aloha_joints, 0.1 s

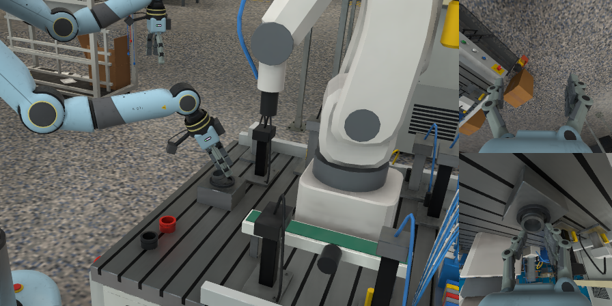R joints 33 8 65 6 -67 4, 661 -325 88, 50 -5 -87, 13 99 2, 33. L joints 53 0 62 0 -115 0, 615 242 242, 0 0 -100, 0 100 0, 104. Torso joints 527. Camera 222 -1385 661, 35 84 -42, 93 -37 5
[0.933, 0.001, 1.088, 0.000, -2.007, -0.001, 1.00, 0.571, 0.142, 1.132, 0.099, -1.168, 0.078, 0.32, 0.527]

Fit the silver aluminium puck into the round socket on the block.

[0.933, 0.000, 1.088, 0.000, -2.007, -0.001, 1.00, 0.573, 0.142, 1.130, 0.098, -1.168, 0.078, 0.33, 0.527]
